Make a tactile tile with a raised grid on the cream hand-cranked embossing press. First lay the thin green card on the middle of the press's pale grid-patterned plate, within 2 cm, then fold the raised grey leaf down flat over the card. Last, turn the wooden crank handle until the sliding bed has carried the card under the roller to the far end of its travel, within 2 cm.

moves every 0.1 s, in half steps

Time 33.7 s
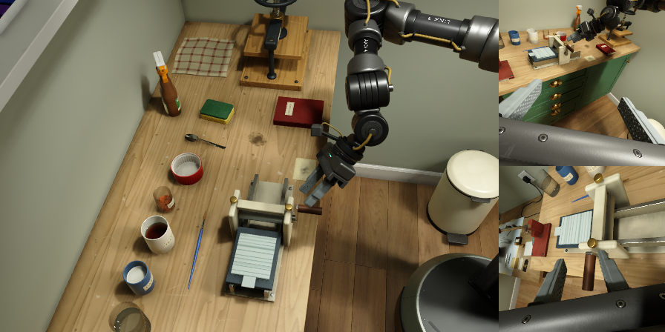C553 R517723390435566462492544590046e558666480 L603685310443539572579504561110e691683230

R512522508478534488500
R507522504480532489500
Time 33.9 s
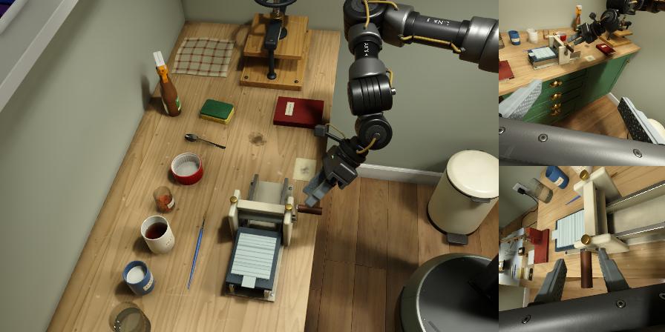C553 R518726391434566465504550586046e557667479 L603685310443539572579504561110e692683230

R506522500480528492500
R503526491486520495500
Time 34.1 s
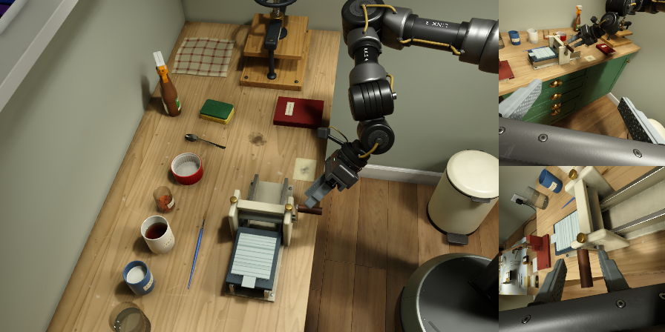C553 R518728391432565466513556582046e556669477 L603685310443539572579504561110e692683230

R500532486493512496500
R497532480
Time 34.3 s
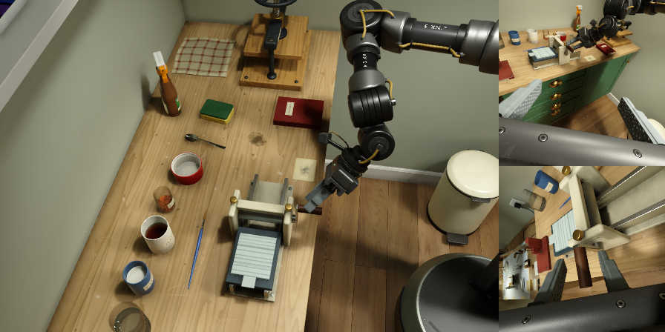C553 R518731389432566467517557580046e555671475 L603685310443539572579504561110e691683230

R497528483
R497516489
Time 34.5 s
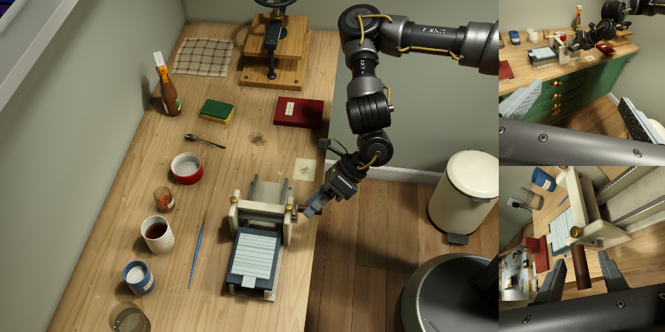C553 R517734387432566468517557581046e554672473 L603685310443539572579504561110e692683230

hold
hold
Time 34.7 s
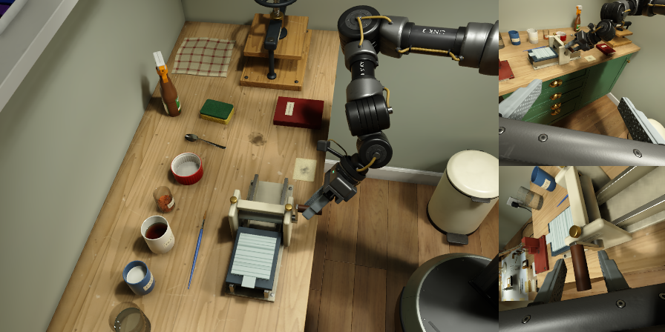C553 R517734387432566468517557581046e554673473 L603685310443539572579504561110e691683230

R503498500500500500496
hold
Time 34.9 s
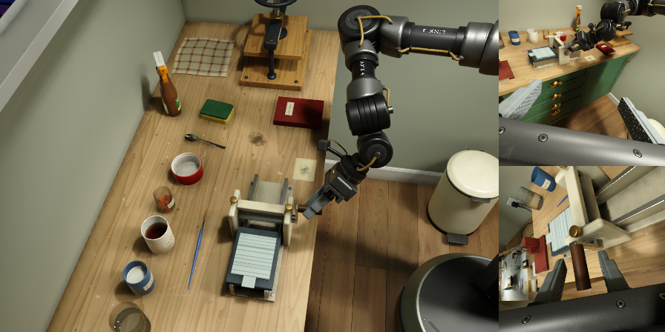C553 R517734387432566468517557581044e554673473 L603685310443539572579504561110e691683230

hold
R500500500500500500496
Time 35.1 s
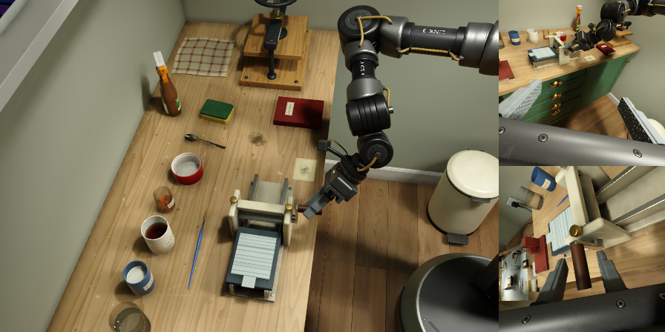C553 R517734387432566468517557581038e554673473 L603685310443539572579504561110e691683230

hold
R499500501500500500496
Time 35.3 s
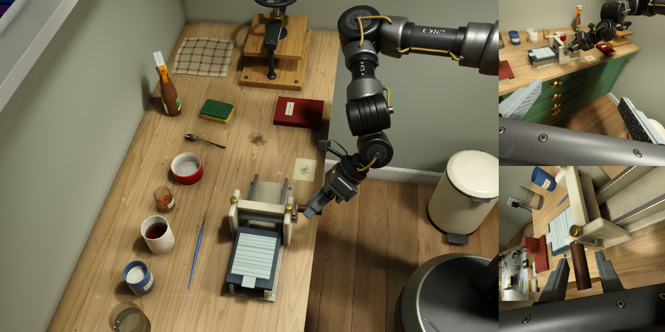C553 R517734387432566468517557581034e554673473 L603685310443539572579504561110e691683230

hold
R500500500500500500496
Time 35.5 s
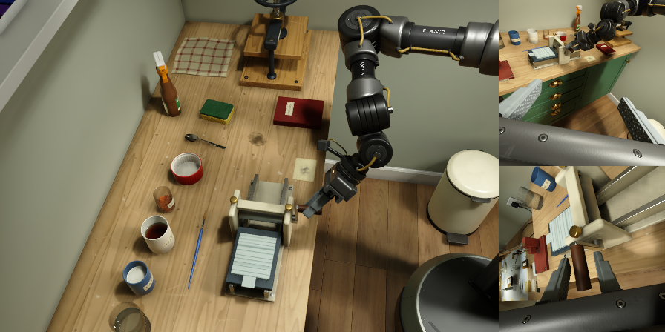C553 R517734387432566468517557581030e554673473 L603685310443539572579504561110e692683230

hold
R501500499500500500496
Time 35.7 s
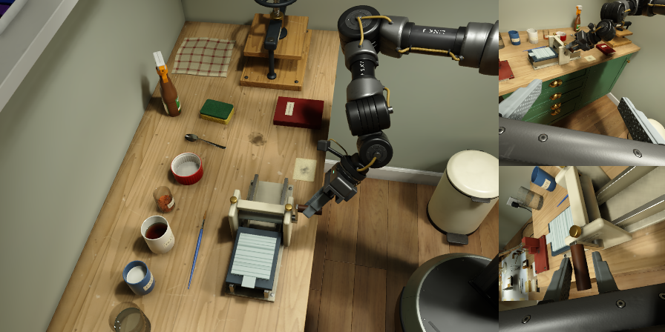C553 R517734387432566468517557581026e554673473 L603685310443539572579504561110e692683230

hold
R500498500500500500496
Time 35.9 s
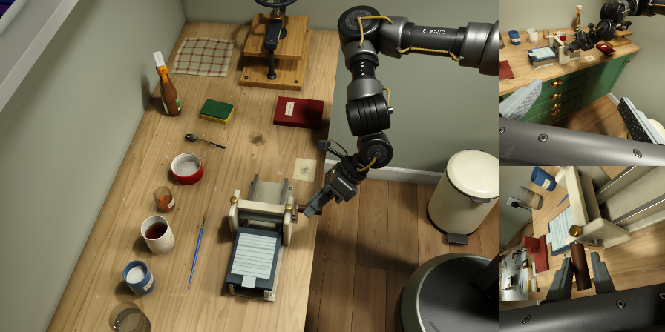C553 R517734387432566468517557581022e554673473 L603685310443539572579504561110e692683230

hold
R501500501500500500496
